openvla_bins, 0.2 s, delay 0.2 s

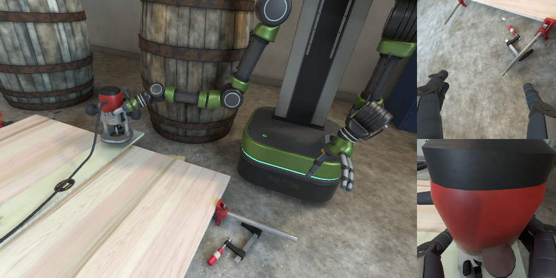R -456 -147 1097, -90 12 43, 28 -59 76, 80, tips 0 -50 145, 12 51 147, -12 43 147. L 382 131 738, -41 91 -7, -33 -7 94, 126, tips 0 75 145, 12 -74 147, -12 -74 147. Camera 773, 8 -84 -53

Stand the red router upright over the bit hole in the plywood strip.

127 131 132 128 128 128 132 128 128 128 128 128 128 128 128 128 128 128 128 128 128 128 255 128 128 128 128 128 128 128 128 128
